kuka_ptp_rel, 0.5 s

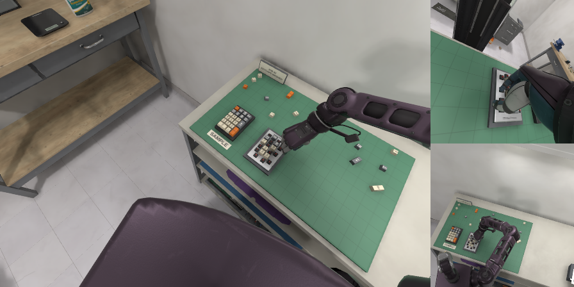R joints 88 32 -118 86 127 -62 -100, 436 -90 63, 6 -5 -100, -71 70 -8, 13, tips 12 22 104, 12 57 105, 5 37 62, -8 33 55, -18 33 50. Torso joints 736. Base. Camera 110 25 587, 42 20 -89, 42 -91 0

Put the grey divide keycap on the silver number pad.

PTP_REL {A1 -0.30, A2 15.63, A3 -0.72, A4 2.14, A5 2.72, A6 14.19, A7 16.61}
SET_torso({t1 -1.0})
